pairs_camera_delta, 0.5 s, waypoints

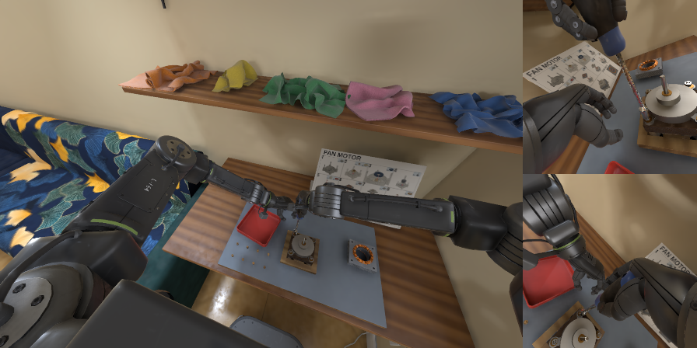R 129 125 586, -12 73 68, 8 -67 74, 20, tips 12 22 104, 20 53 105, 5 57 105, -8 36 46, -18 35 43. L 111 175 707, 28 78 55, -93 37 -5, 26, tips 12 -20 104, 20 -59 106, 5 -58 105, -8 -34 55, -18 -33 50. Base. Camera 753, 0 -70 -71

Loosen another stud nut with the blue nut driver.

R: position x=+0 y=+6 z=+1 rotation rx=-0.9 ry=-17.8 rz=-18.2 grip=-15 thumb thumb_x=+0 thumb_y=+9 thumb_z=-2 index index_x=-1 index_y=-1 index_z=+0 middle middle_x=+0 middle_y=-7 middle_z=-2 ring ring_x=+0 ring_y=-1 ring_z=+0 little little_x=+0 little_y=+0 little_z=+0 | L: position x=+0 y=+0 z=+0 grip=+1 thumb thumb_x=+0 thumb_y=+0 thumb_z=+0 index index_x=+0 index_y=+0 index_z=-1 middle middle_x=+0 middle_y=+0 middle_z=+0 ring ring_x=+0 ring_y=+0 ring_z=+0 little little_x=+0 little_y=+0 little_z=-1 | base forward=+0 left=+0 turn_left=+0.0
